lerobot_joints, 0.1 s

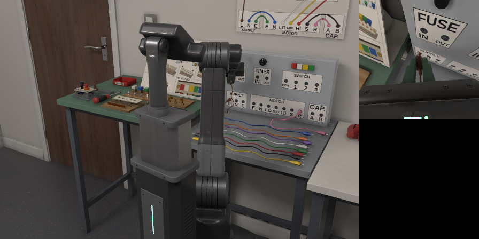R joints -32 27 65 1 44 -4, 655 300 176, 57 38 -73, 58 -82 3, 12. Torso joints 217. Base. Camera -792 -582 671, 71 59 -38, 63 -77 -2
{"j1.pos": -32.1, "j2.pos": 27.1, "j3.pos": 65.0, "j4.pos": 1.2, "j5.pos": 44.4, "j6.pos": -4.3, "grip.pos": 11, "t1.pos": 217.0, "forward.pos": 0.0, "left.pos": 0.0, "turn_left.pos": 0.0}

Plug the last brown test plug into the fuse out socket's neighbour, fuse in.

{"j1.pos": -35.3, "j2.pos": 27.3, "j3.pos": 63.3, "j4.pos": -9.8, "j5.pos": 47.1, "j6.pos": 12.6, "grip.pos": 0, "t1.pos": 217.0, "forward.pos": 0.0, "left.pos": 0.0, "turn_left.pos": 0.0}
